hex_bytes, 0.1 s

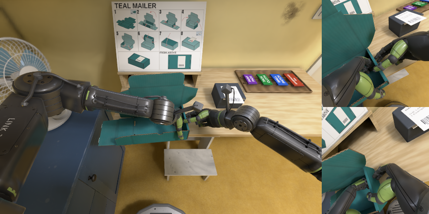R 110 493 365, -90 42 3, 30 57 76, 47, tips 17 14 124, 24 74 125, 7 76 126, -10 41 66, -22 39 60. L 81 514 330, 31 93 -18, -4 -17 -98, 70, tips 15 -3 124, 19 -89 125, 4 -87 125, -13 -83 121, -27 -85 109. Base. Head 0 49. Camera 1410, 0 75 66, 100 0 0

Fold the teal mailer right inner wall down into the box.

7F9803802800800800AA57F480C7F98008008008008008008008008008008008007FE7FF8068008008004C9800800800800800800800800800800800800800800800800800800800800
